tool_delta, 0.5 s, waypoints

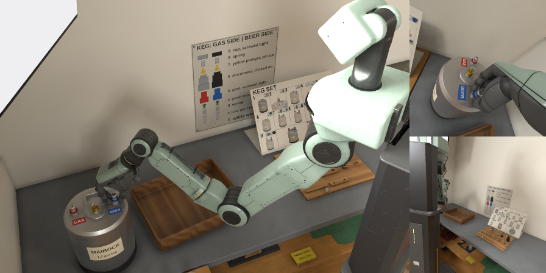R -330 1091 1003, 0 100 0, -100 0 9, 17, tips 21 38 149, 32 73 150, 8 75 150, -13 50 71. Base. Camera 2115, -2 64 77, 100 3 0

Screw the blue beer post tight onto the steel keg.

R499501500499499593485t501514496i498493498m500494498r500502496 B500500500
